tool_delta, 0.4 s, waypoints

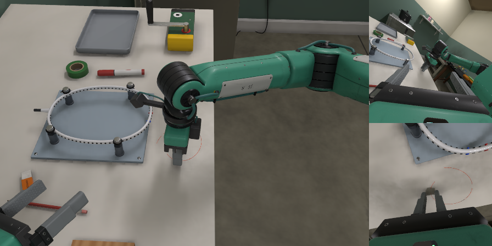R -11 665 546, -2 100 0, 13 0 99, 22. L -200 501 331, 56 7 82, 76 -44 -48, 110. Camera 1467, 0 72 70, 100 0 0

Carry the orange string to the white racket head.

R500500512501498500500 L500500500500500500500
